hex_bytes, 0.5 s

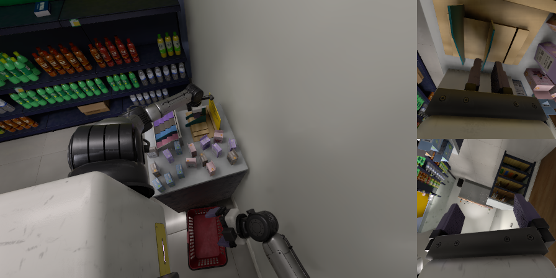R 29 654 17, -74 68 -1, 41 44 -80, 94. L -73 779 616, 0 100 0, 27 0 -96, 22. Base. Head 74 60. Camera 895, 0 87 50, 100 0 0

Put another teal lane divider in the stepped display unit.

80080080080080080000080D800A597F97FD80EDA9800800800800800
